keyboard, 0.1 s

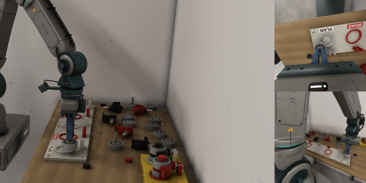R -172 465 1230, 1 100 0, -1 0 100, 6. Camera 543, 2 24 97, 100 -8 0

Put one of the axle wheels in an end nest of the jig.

> f1 x6
